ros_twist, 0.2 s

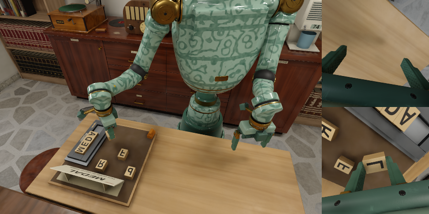R 262 -505 87, 0 0 -100, -91 -42 0, 41. L 409 45 102, 0 0 -100, 0 100 0, 110. Camera 853 -335 725, -75 7 -66, 11 99 -2

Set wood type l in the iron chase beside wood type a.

right_twist: {linear: {x: -0.157, y: -0.170, z: -0.006}, angular: {x: 0.01, y: 0.03, z: 1.59}}
right_gripper: {position: 0.031}
left_twist: {linear: {x: 0.000, y: 0.000, z: 0.000}, angular: {x: 0.00, y: 0.00, z: 0.00}}
left_gripper: {position: 0.110}
